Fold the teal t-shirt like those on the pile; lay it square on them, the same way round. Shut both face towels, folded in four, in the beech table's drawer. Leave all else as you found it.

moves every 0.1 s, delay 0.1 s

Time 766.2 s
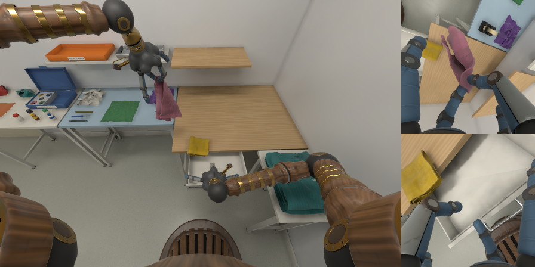C552 R516707336500582558501558418042t500469678i644500660m500531679r354500657e617632313 L450597409512593536406499535000t500511676i616500677m501491675r385500677e362527315 E500552

R485499522511501500500e482508505
R486500522510501500500t500497500m500503500
R487501521508501500500m500502500
R487501521507500500500m500502500
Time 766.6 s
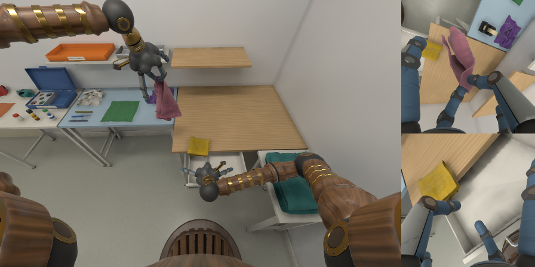C552 R509707347501572570499570428050t500465678i643500660m500535679r354500657e608636315 L450597409512593536406499535000t500511676i616500677m501491675r385500677e362527315 E500552

R488502520507500500500t500498500m500502500
R489503520507500501500
R489503519507501501500
R490504518507501500500m500501500
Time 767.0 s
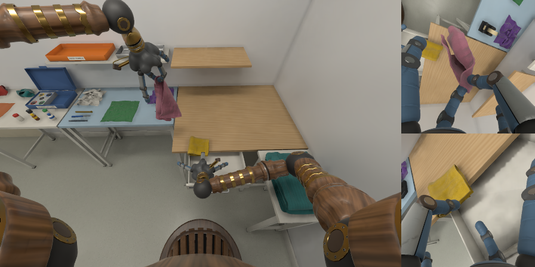C552 R503708356502564577499577436054t500463678i643500660m500537679r354500657e602637317 L450597409512593536406499535000t500511676i616500677m501491675r385500677e362527315 E500552

R491504517506500500500
R491504517505500500500
R492504516505500500500t500499500m500501500
R492505514505500500500
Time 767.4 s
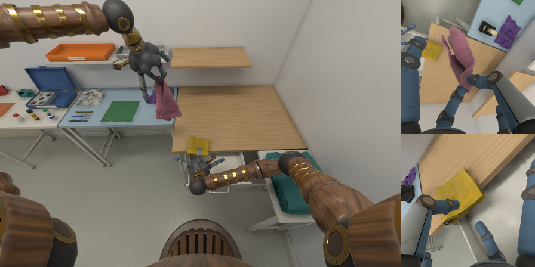C552 R499709365503557582498582443055t500463678i643500660m500538679r354500657e596639318 L450597409512593536406499535000t500511676i616500677m501491675r385500677e362527315 E500552

R494504512505500501500
R497502507
R500500502501500500500
hold
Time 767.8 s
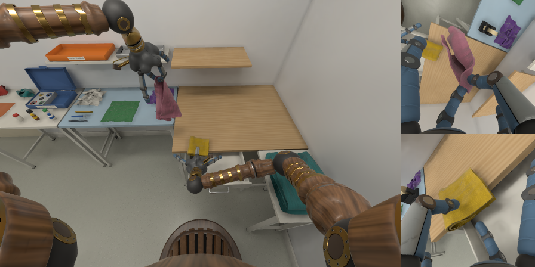C552 R496711371503552585498586448057t500462678i643500660m500538679r354500657e592640319 L450597409512593536406499535000t500511676i616500677m501491675r385500677e363527315 E500552

hold
hold
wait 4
R502500499
R502502500
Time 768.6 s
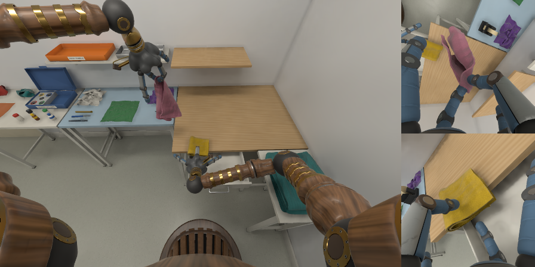C552 R496711371503552586498586448057t500462678i643500660m500538679r354500657e591640319 L450597409512593536406499535000t500511676i616500677m501491675r385500677e362527315 E500552

R502504502501500500500
R502504502
R502503503501500500500
R502501504
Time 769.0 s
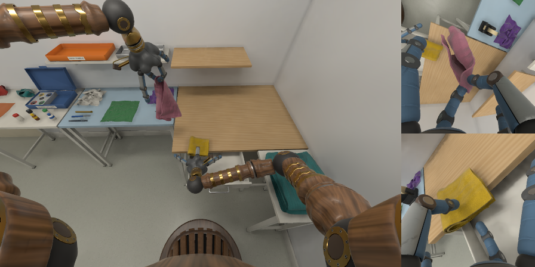C552 R497713372503551586498586449057t500462678i643500660m500538679r354500657e591640319 L450597409512593536406499535000t500511676i616500677m501491675r385500677e362527315 E500552

R502500505
R502500505501500501500
R501500505
R501500504
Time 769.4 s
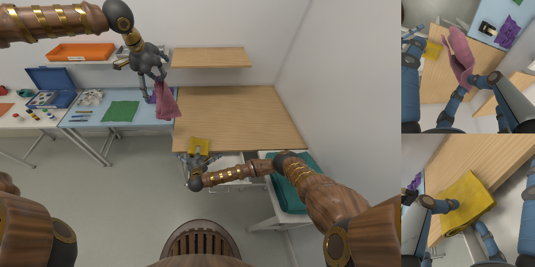C552 R497714374503550587498587450057t500462678i643500660m500538679r354500657e591640319 L450597409512593536406499535000t500511676i616500677m501491675r385500677e362527315 E500552

R501499505
R501499505
R501500504
R501500504
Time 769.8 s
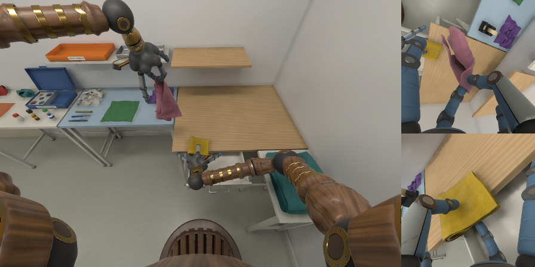C552 R497714377503550587498587450057t500462678i643500660m500538679r354500657e591640320 L450597409512593536406499535000t500511676i616500677m501491675r385500677e362527315 E500552

R501499505
R501499505
R501499504
R501499505
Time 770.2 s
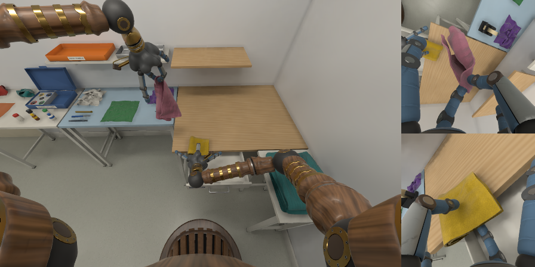C552 R497714379503550587498587450057t500462678i643500660m500538679r354500657e591639320 L450597409512593536406499535000t500511676i616500677m501491675r385500677e362527315 E500552

R501499505
R501499505
R500499504
hold
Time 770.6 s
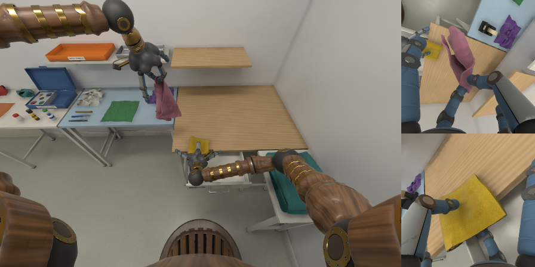C552 R497714381503550587498587450057t500462678i643500660m500539679r354500657e591639321 L450597409512593536406499535000t500511676i616500677m501491675r385500677e362527315 E500552

hold
Ri503500497m500499500
R501498498t500501500i502500498m500496499r501500501
R501498498500501500500t500510496i499500500m500484494r504500503
Rt500504500i503500497m500496500r501500500
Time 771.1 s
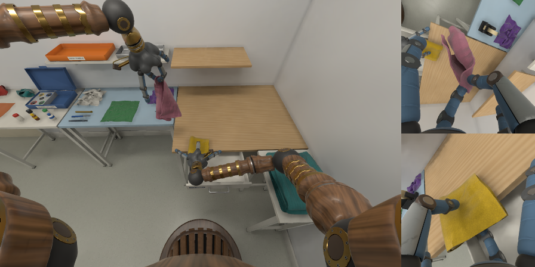C552 R497714382503550587498587450057t500462678i643500660m500538679r354500657e591638321 L450597409512593536406499535000t500511676i616500677m501491675r385500677e362527315 E500552

R501499498t500502501m500498501r499500499
R501498498t500499503m500501503
R501499498t500502501m500498501
R501499498t500504500m500496500
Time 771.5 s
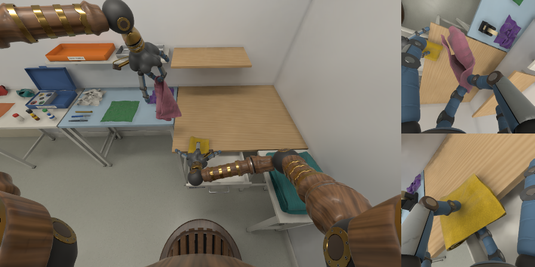C552 R497713381504550586497586450047t500466679i642500661m500532679r353500657e591639321 L450597409512593536406499535000t500511676i616500677m501491675r385500677e362527315 E500552

R501499498t500505500m500496500
R501499498t500506497i503500498m500491496r503500503
Rt500501500i504500496m500498500r501500500
R501499498t500504500m500496500
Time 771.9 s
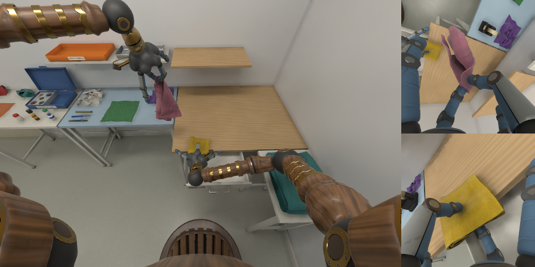C552 R497713381504550586497587450035t500473677i643500660m500527677r354500658e591639321 L450597409512593536406499535000t500511676i616500677m501491675r385500677e362527315 E500552

Rt500501502
R500500498t500505501m500497501
R500500498t500504500m500495500e499503498
R501499498t500505500m500493500e500503498
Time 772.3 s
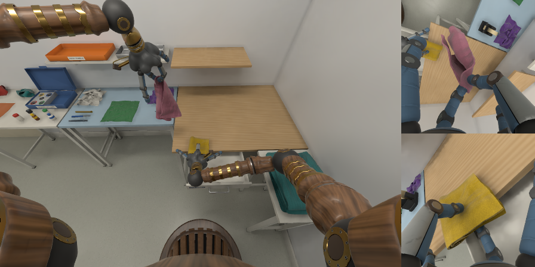C552 R497713380504550586497587450031t500475679i646500658m500526679r359500662e591639321 L450597409512593536406499535000t500511676i616500677m501491675r385500677e362527315 E500552

R501499498t500506500e500501499
R501500498t500505500m500493499
R501500498t500506500m500493499
R501500498t500506500m500492499
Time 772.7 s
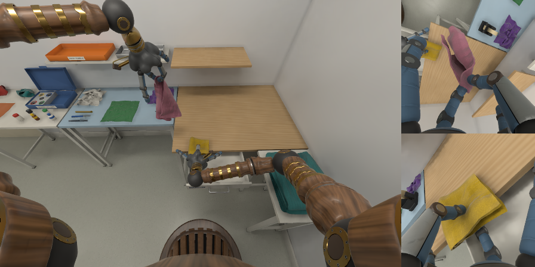C552 R497713380504550586497587450021t500481679i646500657m500521680r360500662e591640320 L450597409512593536406499535000t500511676i616500677m501491675r385500677e362527315 E500552

R500500498t500506499
R500500498t500507499m500491498
Rt500505498m500494497
R501500499t500515492i496500503m500478488r497500497
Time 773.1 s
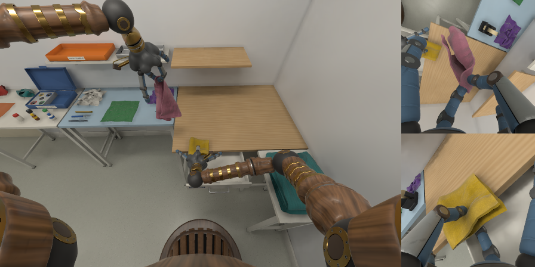C552 R497714379504550586497587450015t500485681i646500657m500519682r360500662e591640320 L450597409512593536406499535000t500511676i616500677m501491675r385500677e362527315 E500552

Rt500525484i494500505m501463475r501500500
Rt500530479i492500506m501456467r504500503
Ri492500506r505500504
Ri492500506r504500503
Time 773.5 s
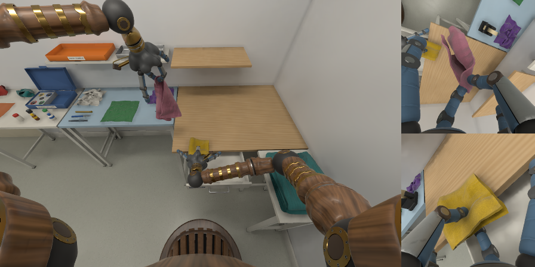C552 R497714379504550586497587450008t500488679i639500662m499516680r366500667e591640320 L450597409512593536406499535000t500511676i616500677m501491675r385500677e362527315 E500552

Ri492500505r503500502
Ri492500505
Ri492500505r502500501
Ri493500504r503500502
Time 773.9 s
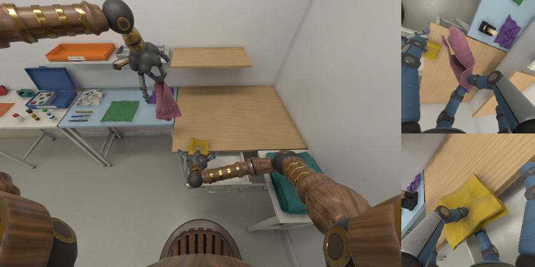C552 R497714379504550586497587450008t500488679i630500669m499516680r370500670e591640320 L450597409512593536406499535000t500511676i616500677m501491675r385500677e362527315 E500552

Ri494500504r504500502
Ri494500504r504500502
Ri494500503
R501499499i493500504r504500502
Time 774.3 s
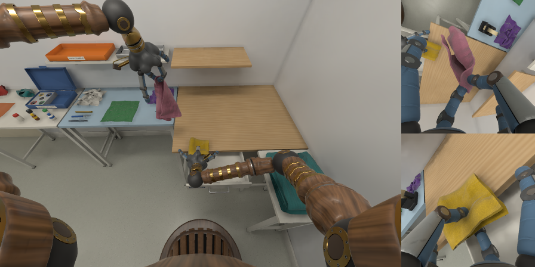C552 R497714379504550586497587450008t500488679i623500673m499516680r375500673e591640320 L450597409512593536406499535000t500511676i616500677m501491675r385500677e362527315 E500552

R501494498i494500503r505500503
R502489496
R502486495r504500502
R503485495500500499500r501500500
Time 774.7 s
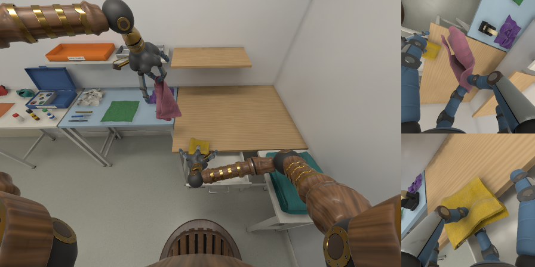C552 R497711378504550586497586450008t500488679i616500677m499515680r379500675e592639320 L450597409512593536406499535000t500511676i616500677m501491675r385500677e362527315 E500552

R504485495
R504486495r501500500
R505487494r503500501
R506489493500499500500r504500501
